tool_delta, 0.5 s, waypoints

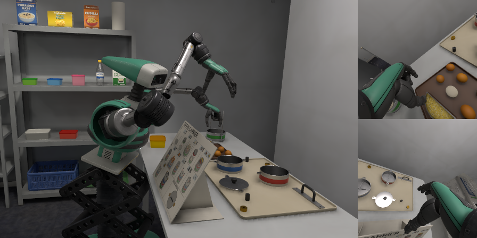R 157 143 1155, 0 100 0, 98 0 -20, 96, tips 15 -12 123, 21 106 124, 4 106 125, -13 107 122, -28 104 102. L 224 404 1729, 2 100 -8, -99 1 -11, 37, tips 15 -11 124, 15 -83 126, 6 -44 74, -10 -40 66, -22 -40 59. Base. Camera 1312, 1 21 98, 100 -3 0

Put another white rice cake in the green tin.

R500500500 L562525568495511535501t500500500i500501500m500500499r500500500l500500500
